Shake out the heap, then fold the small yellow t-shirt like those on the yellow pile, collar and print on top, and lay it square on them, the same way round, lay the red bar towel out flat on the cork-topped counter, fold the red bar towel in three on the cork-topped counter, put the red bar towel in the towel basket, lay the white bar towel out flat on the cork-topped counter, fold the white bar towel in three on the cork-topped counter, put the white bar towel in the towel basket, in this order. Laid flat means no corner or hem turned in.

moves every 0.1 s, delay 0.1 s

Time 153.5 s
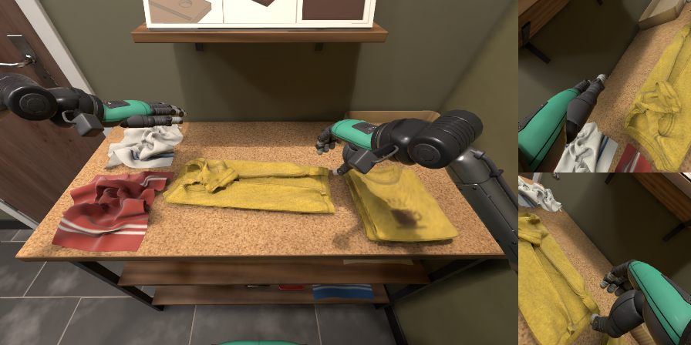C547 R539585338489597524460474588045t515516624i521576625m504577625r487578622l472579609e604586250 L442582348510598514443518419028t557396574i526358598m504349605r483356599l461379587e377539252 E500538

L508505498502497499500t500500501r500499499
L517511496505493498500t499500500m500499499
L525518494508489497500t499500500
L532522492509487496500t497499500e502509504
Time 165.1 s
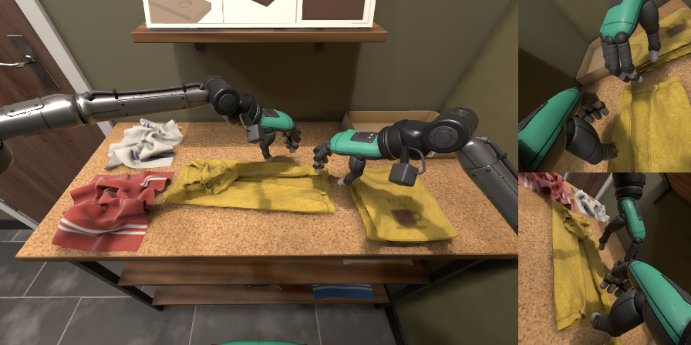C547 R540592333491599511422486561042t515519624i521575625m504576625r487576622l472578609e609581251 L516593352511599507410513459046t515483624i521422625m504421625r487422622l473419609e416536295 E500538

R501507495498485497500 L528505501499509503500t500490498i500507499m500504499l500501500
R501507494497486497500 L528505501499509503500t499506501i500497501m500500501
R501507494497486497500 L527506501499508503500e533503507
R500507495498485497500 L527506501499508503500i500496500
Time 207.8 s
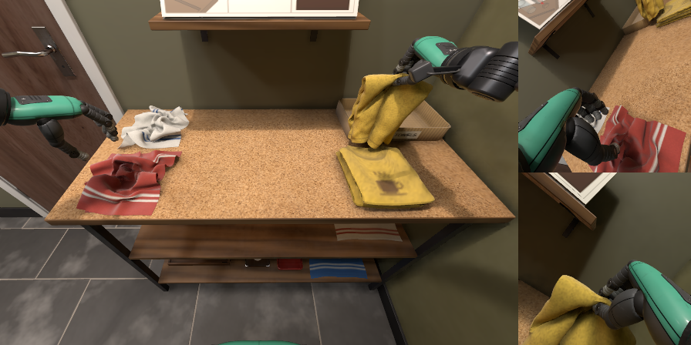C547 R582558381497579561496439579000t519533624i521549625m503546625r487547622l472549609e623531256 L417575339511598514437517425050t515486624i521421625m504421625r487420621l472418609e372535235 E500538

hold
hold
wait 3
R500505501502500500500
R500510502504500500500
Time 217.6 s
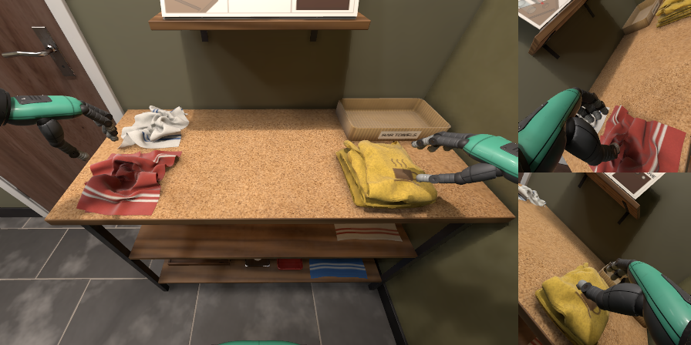C547 R588582324485591537466460585048t572570600i525631608m504633618r485614619l467596605e624511213 L417575339511598514437517425050t515486624i521421625m504421625r487420621l472418609e372535235 E500538

Rt490521483i501508492
Rt493507495r499507493l499508492
R500500501t495502500m500502498r500503497l499503496
R499504507501503500500t496502500
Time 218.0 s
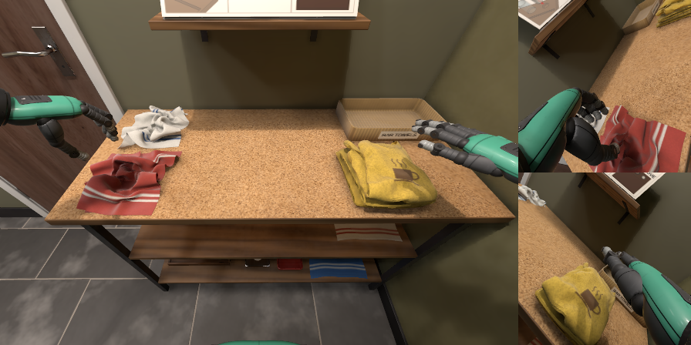C547 R588582324485591537466460585030t559603574i527643597m505653602r482644598l461622587e624511213 L417575339511598514437517425050t515486624i521421625m504421625r487420621l472418609e372535235 E500538

R498510516501507500500
R496517524501510500500
R495522529502513501500t501500500
R495525529503513501500e505514540
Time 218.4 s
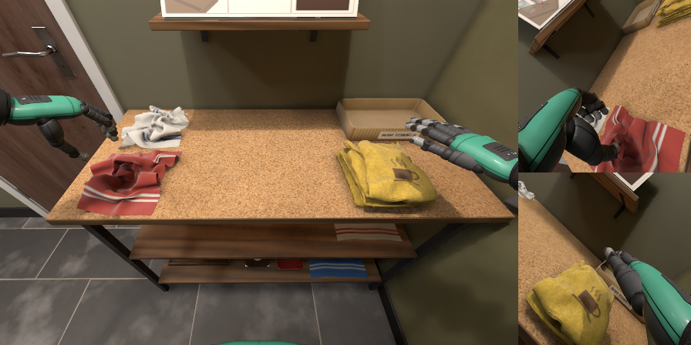C547 R587587332489591540476458588029t556604574i527643597m504653602r482645598l460623585e625509228 L417575339511598514437517425050t515486624i521421625m504421625r487420621l472418609e373535235 E500538

R496526526502512500500e507527533
R497524521502511499500t499500500e506530527
R497521516502509500500e505531519
R498520513501507500500
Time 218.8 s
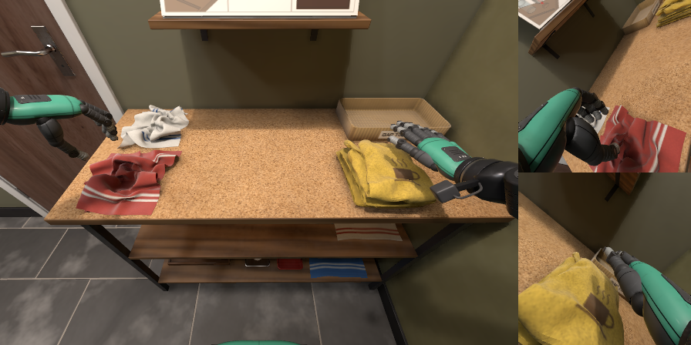C547 R586598343496590544492456589030t558603574i527643597m504653602r482645598l460623585e627520240 L416575339511598514437517425050t515486624i521421625m504421625r487420621l472418609e372535235 E500538

R499519511501505500500
R499519510501504500500t499501500
R498517507
R495514504501498500500t501500500
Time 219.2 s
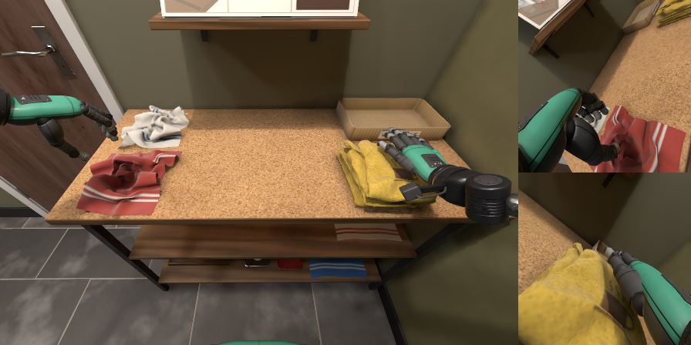C547 R585606347499590545498455589029t556604574i527643597m504653602r482645598l460623585e627528246 L416575339511598514437517425050t515486624i521421625m504421625r487420621l472418609e372535235 E500538

R495511501501496500500t500500501
R496510500501496500500t501500500
R495508500500495500500
R495507500500495500500t499500500
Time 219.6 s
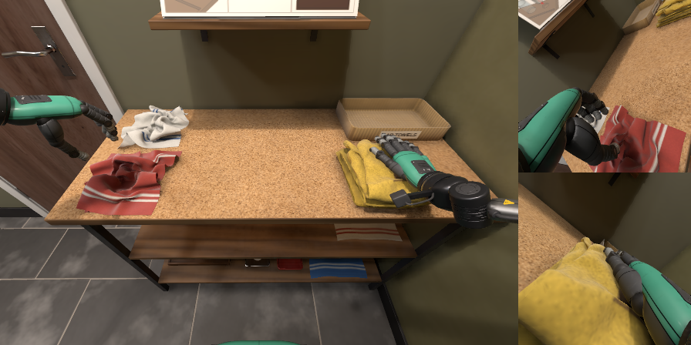C547 R584611348497589545494454589029t556604574i527643597m504653602r482645598l460623585e626529249 L417575339511598514437517425050t515486624i521421625m504421625r487420621l472418609e373535235 E500538

R496505500500495500500t499500500
R497504499500496500500
Rt499501500
R500501499t498501500
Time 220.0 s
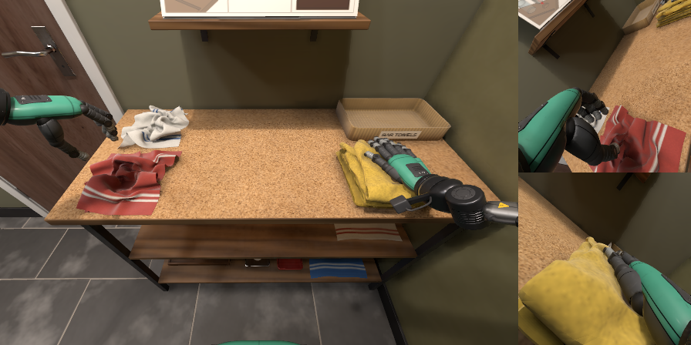C547 R582613348494589545488455588030t557603574i527643597m504653602r482645598l460623585e626530250 L417575339511598514437517425050t515486624i521421625m504421625r487420621l472418609e373535235 E500538

Rt499500500
R500500500
hold
hold
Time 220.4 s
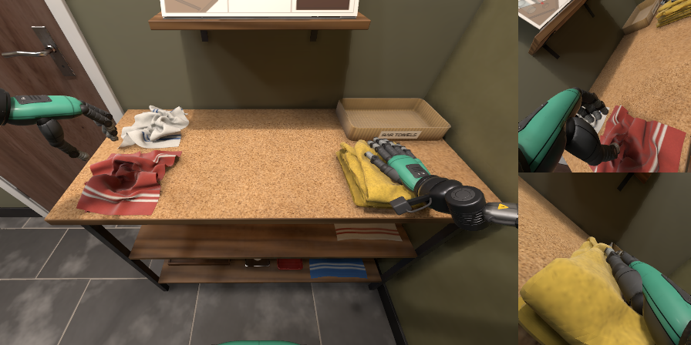C547 R582613348494589545488455588029t555604574i527643597m504653602r482645598l460623585e626530250 L417575339511598514437517425050t515486624i521421625m504421625r487420621l472418609e373535235 E500538

hold
R500493500t501500501
R500484500
R501477499
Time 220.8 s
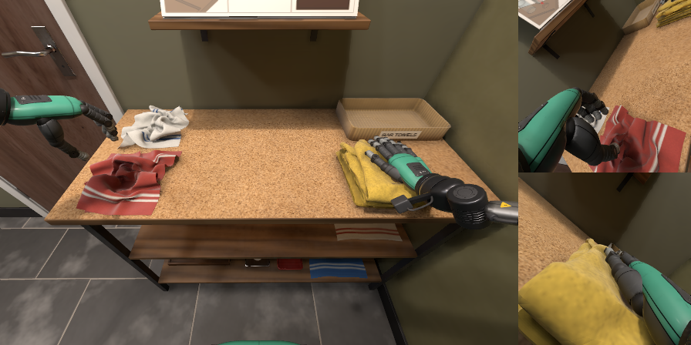C547 R582611348494589545488455588029t556604574i527643597m504653602r482645598l460623585e626530249 L417575339511598513437517425050t515486624i521421625m504421625r487420621l472418609e372535235 E500538

R501473497499500500500e503492484 Le501500500
R501473494e503493481 Le501500500
R500475492498500500500e502491482
R499479492498500500500e500484489
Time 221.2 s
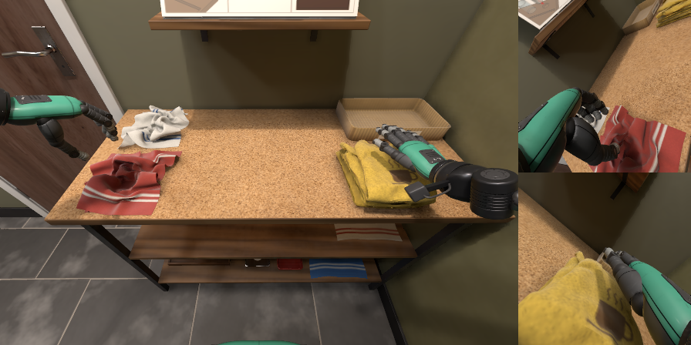C547 R582599346494590544488456589030t556604575i527643597m504653602r482645598l460623585e628527240 L417575339511598514437517425050t515486624i521421625m504421625r487420621l472418609e372535235 E500538

R500481493498500499500e497476495
R501488495e497480497
hold
hold
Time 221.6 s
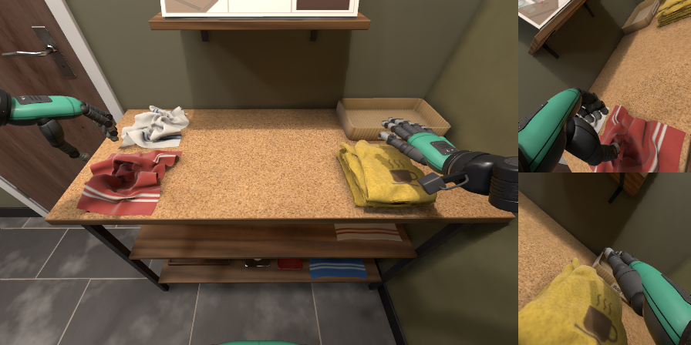C547 R582594344494591542487458590030t556604575i527643597m504653602r482645598l460623585e627520238 L417575339511598513437517425050t515486624i521421625m504421625r487420621l472418609e373535235 E500538

hold
hold
Re502506497
R500500499e504513492
Re504516491
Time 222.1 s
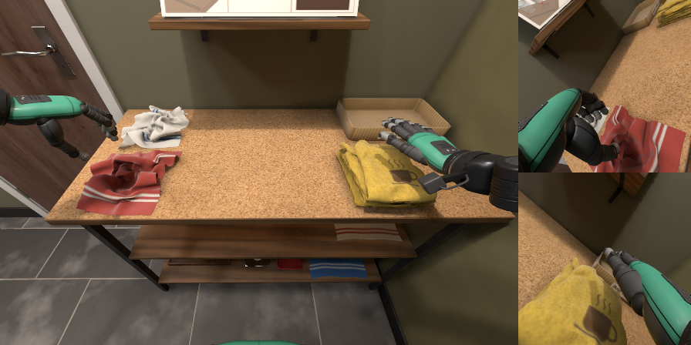C547 R582594344494591542487458590030t556604575i527643597m504653602r482645598l460623585e628523237 L417575339511598514437518425050t515486624i521421625m504421625r487420621l472418609e373535235 E500538

Re503516493
R500499500499500500500e502513495
R499499500e502513495
R491494501499500500500e501513500 L502500502500497500500
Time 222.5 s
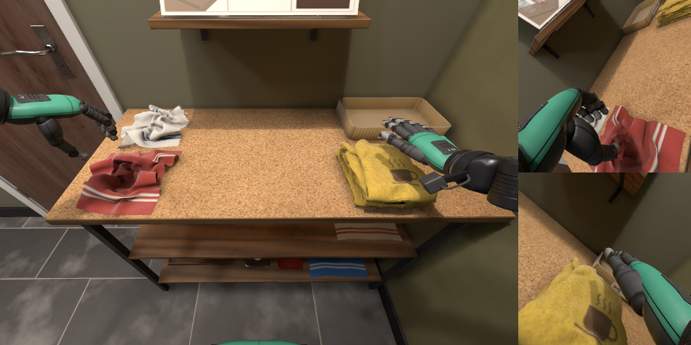C547 R582594343494591542487458590030t556604575i527643597m504653602r482645598l460623585e629528234 L416575338511598514437517425050t515486624i521421625m504421625r487420621l472418609e372535235 E500538

R480487501498500500500 L505500505499495500500
R472483501497501500500 L508500507499493500500
R469481501497501500500 L508500508499491501500
R466482501496500500500 L509500508499491501500
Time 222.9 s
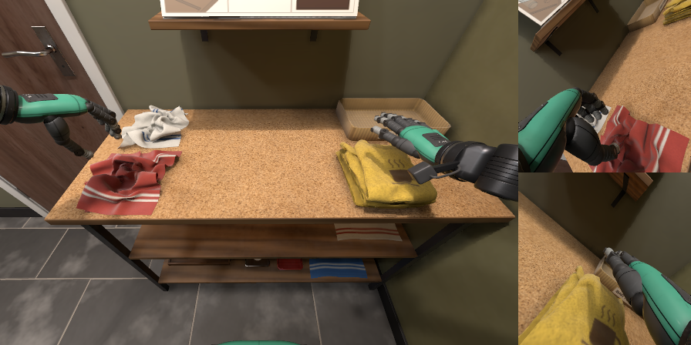C547 R574589344495592540488460591030t556604575i527643597m504653602r482645598l460623585e629538235 L418575340510599513442517420050t515486624i521421625m504421625r487420621l472418609e373536236 E500538

R459483503496499499500 L509500508498491501500
R455487503495499499500 L508501508498492501500
R454491504495500499500 L507501508499492501500
R455494504496500499500 L506501507499492501500
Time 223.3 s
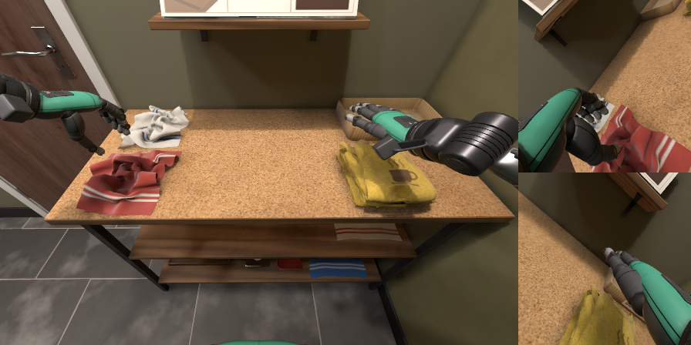C547 R555582345495594533487467594030t556604575i527643597m504653602r482645598l460623585e618568250 L422575344506599512454513412050t515486624i521421625m504421625r487420621l472418609e373537242 E500538

R455495503496500499500 L506501506499493500500
R455496503495500500500 L507501506499494500500
R454496504495500500500 L506501506498494501500
R454496505495500499500 L505501506498493501500
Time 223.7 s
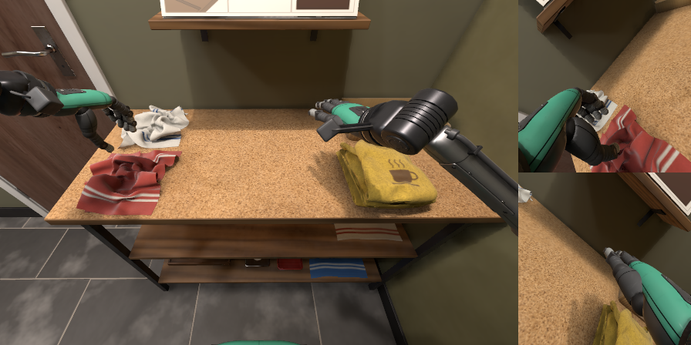C547 R535580346496597526487474596030t556604575i527643597m504653602r482645598l460623585e602576268 L425576347504599510464511407050t515486624i521421625m504421625r487420621l472418609e375539246 E500538

R453496505495500499500e463499535 L505501506499493501500
R452497504496500500500e465493532 L505502505499494500500
R453498504496499500500 L505502504499495500500
R452498505495499499500 L504502504499496501500
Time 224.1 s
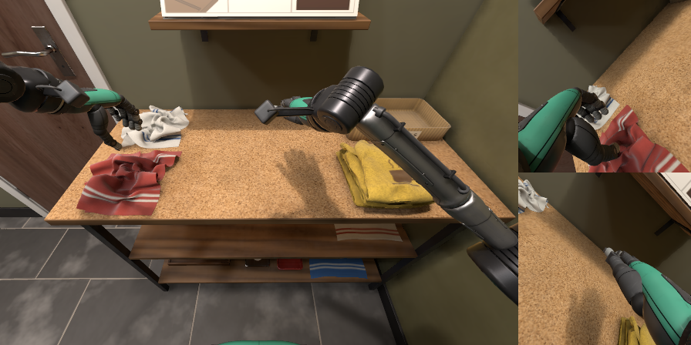C547 R517578348497598520487480597030t556604575i527643597m504653602r482645598l460623585e590575279 L427577349503600508472509404050t515486624i521421625m504421625r487420621l472418609e376540249 E500538

R451498505495500499500 L503502504499496501500
R457499504496500500500 L502502504499497500500
R467499503497500500500 L502501502499498500500
R481499502498500500500
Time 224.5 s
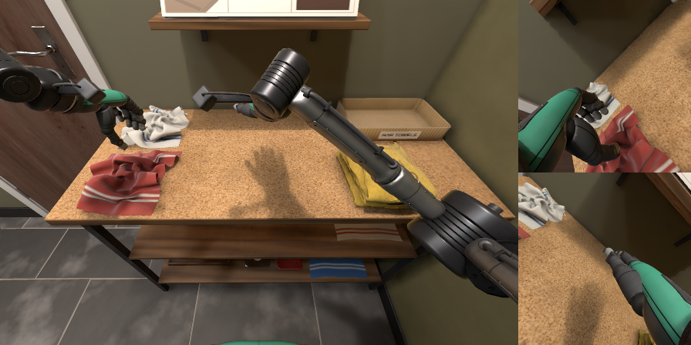C547 R495578350499599511486489598030t556604575i527643597m504653602r482645598l460623585e568572290 L428578351502600507478507403050t515486624i521421625m504421625r487420621l472418609e377541253 E500538

R493499500 L501499500
hold
hold
hold
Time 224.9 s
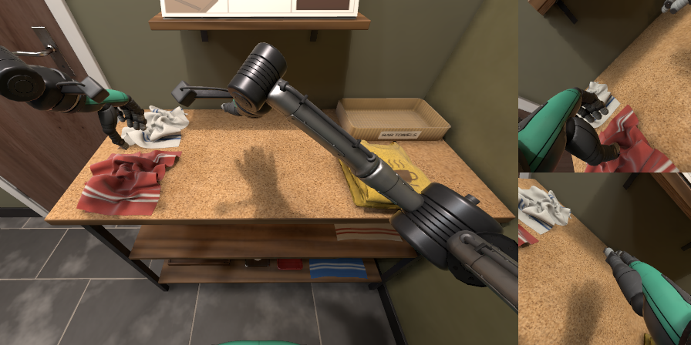C547 R492578350499599510486490599030t556604575i527643597m504653602r482645598l460623585e566572291 L428578352502600506479506402050t515486624i521421625m504421625r487420621l472418609e377541253 E500538

hold
hold
L500500499
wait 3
Rt504498501i499498503m500500501
Rt519479513i498489512m500493508r500497503l501500501
Rt520450532i496478520m500481516r502488511l503496505
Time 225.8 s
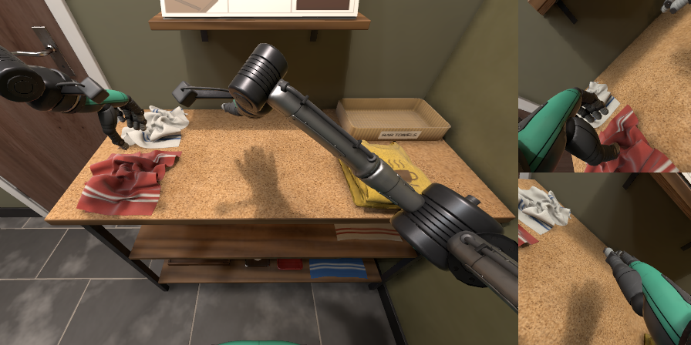C547 R492578350499599510486490599030t557603575i527643597m504654602r482645598l460623585e566572291 L428578351502600506479507402050t515486624i521421625m504421625r487420621l472418609e377541253 E500538

Rt496422545i495470522m499467520r503481516l505494508
Rt452410537i497479513m499466515r504472518l508488512
Rt442431518i498484508m500473507r503481511l508488511
Rt462462503r502484507
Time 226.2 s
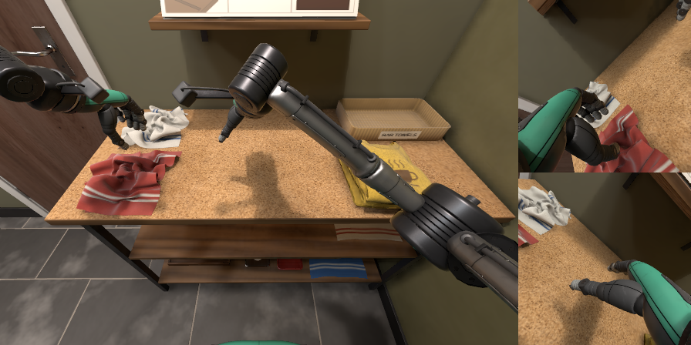C547 R492578350499599510486490599086t546513625i522612621m504616624r486619617l467613596e566572291 L428578351502600506479507402050t515486624i521421625m504421625r487420621l472418609e377541253 E500538

Rt486484497r501491503l503495504
Rt492495498l502497502
Rt494498499l502497502 B501504500
Rr500499500 B504515500
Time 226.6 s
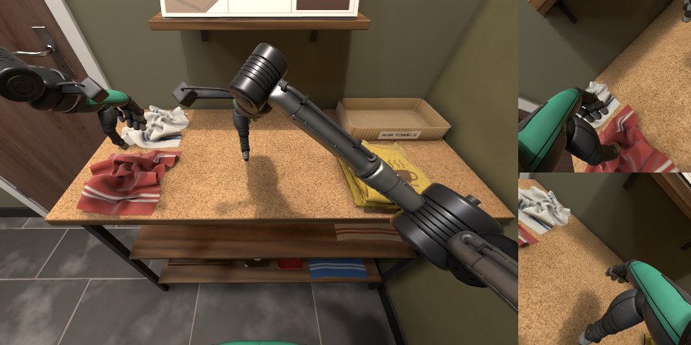C547 R492578350499599510486490599096t519489623i521606624m504607625r487608621l471606601e566572291 L428578351502600506479507402050t515486624i521421625m504421625r487420621l472418609e377541253 E500538

B509529500
L495502501 B514541500
B517549500
B518554499
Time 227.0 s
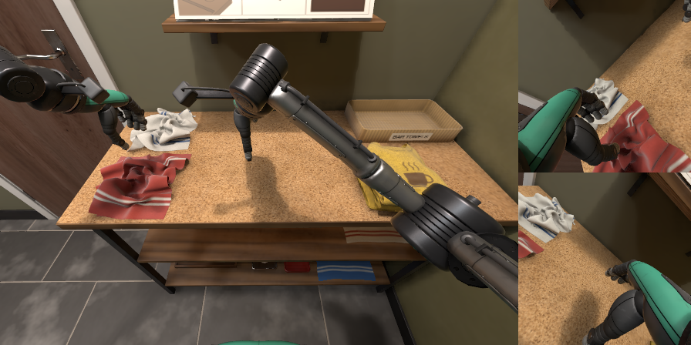C547 R492578350498599510486489598096t515488623i521606624m504607625r488607621l472604602e565572291 L428578352501600507479507403050t515486624i521421625m504421625r487420621l472418609e376541254 E500538

B518554499
B517550499
B514542500
B510530500
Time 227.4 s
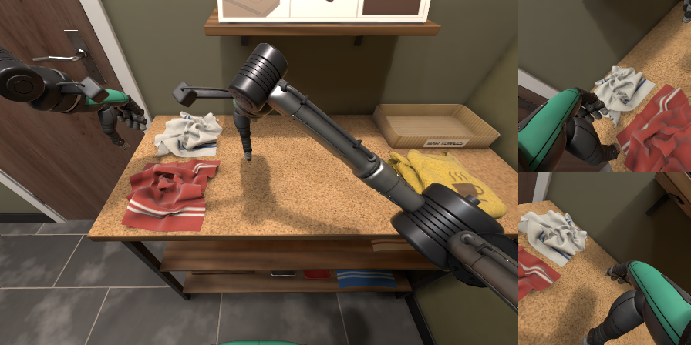C547 R492578350499599510486490599096t515488623i521606624m504607625r488607621l472604602e565572291 L428578351502600506479507402050t515486624i521421625m504421625r487420621l472418609e376541253 E500538

B505516500
hold
hold
hold
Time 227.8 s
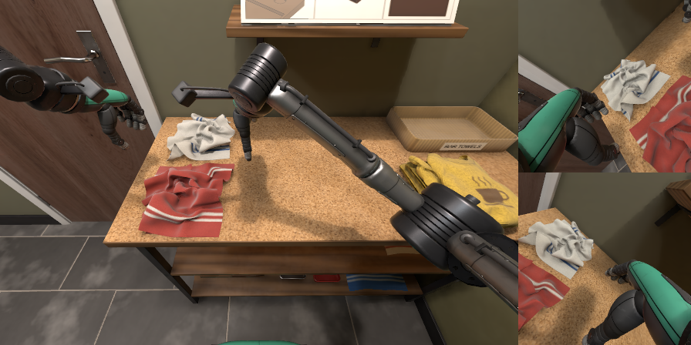C548 R492578350499599510486490599096t515488623i521606624m504607625r488607621l472604602e567572290 L428578351502600506479507402050t515486624i521421625m504421625r487420621l472418609e378541253 E500538

hold
Rt500502501i500499500m500499500r500499500 Lt500499500l500501500
R497502502t500511501i500494501m500493500r500493500l500496502 L500502501500496500500t500495500i500505500m500505500r500505500l500505500
R495504504t500516501i500489501m500488500r500488500l500492504e499494504 L502503502500492500500t500495500l500505500
